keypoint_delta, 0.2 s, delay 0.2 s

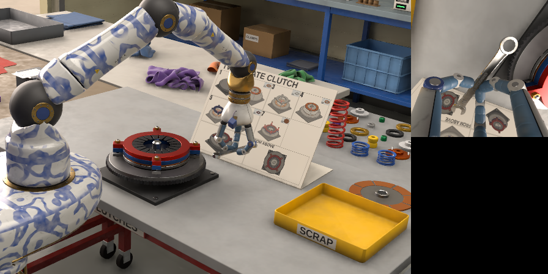R 119 712 1668, -2 100 -2, -74 -1 67, 7, tips 0 -19 134, 5 5 132, -6 5 132. Base. Camera 822, 2 37 93, 100 -6 0

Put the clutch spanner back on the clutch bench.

R503566498496500507506500498t500510493i491493492m509493492 B500500500
